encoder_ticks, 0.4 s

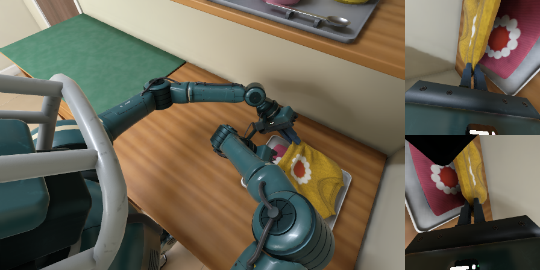R joints 110 -14 -123 79 -104 95 56, 523 4 918, 60 -56 -57, 26 -55 80, 7. L joints 75 32 -72 72 99 -47 -125, 646 68 918, 40 -69 -60, -25 55 -79, 7. Torso joints 315. Base. Camera 197 -136 1492, 28 52 -81, 88 -48 -1
3300,1883,650,2948,868,3127,2685,7,2897,2415,1228,2872,3178,1512,627,7,315,0,0,2048

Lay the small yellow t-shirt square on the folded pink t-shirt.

3240,1856,664,2901,845,3147,2692,5,2864,2438,1235,2878,3194,1509,584,6,315,0,0,2048
